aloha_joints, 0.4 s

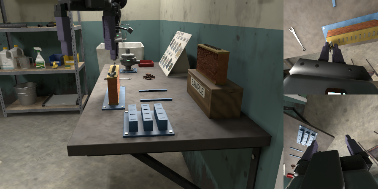R joints 16 -8 -32 86 7 -104 25, 463 2 315, 0 0 -100, 0 -100 0, 94. L joints 15 82 -123 112 20 -28 -68, -42 434 181, 0 0 -100, 45 -89 0, 17. Torso joints 759. Base. Camera 903 -254 374, -69 64 -33, 68 73 -2
[0.263, 1.435, -2.143, 1.954, 0.345, -0.494, -1.193, 0.18, 0.277, -0.138, -0.552, 1.501, 0.130, -1.810, 0.440, 1.00, 0.759, 0.000, 0.000, 0.000]

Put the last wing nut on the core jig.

[0.258, 1.405, -2.138, 1.920, 0.341, -0.491, -1.174, 0.00, 0.277, -0.138, -0.552, 1.501, 0.130, -1.810, 0.440, 1.00, 0.759, 0.000, 0.000, 0.000]
